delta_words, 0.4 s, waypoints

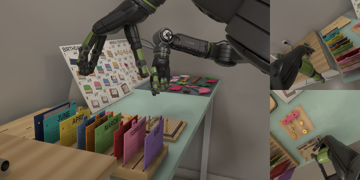R 77 234 990, -8 49 -87, -3 87 49, 1, tips 15 35 124, 16 59 125, 6 43 72, -10 41 62, -22 40 57. L -37 91 558, 0 100 0, 96 0 -29, 96, tips 15 12 123, 21 -106 124, 4 -106 125, -13 -107 122, -28 -104 102. Base. Camera 331, 0 23 97, 100 -2 0

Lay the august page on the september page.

R left 34 up 11 near 42 tipaway 4 ccw 6 tipleft 24 open 1t500500500i500500500m500500502r500500503l501500502 L right 0 B500500500
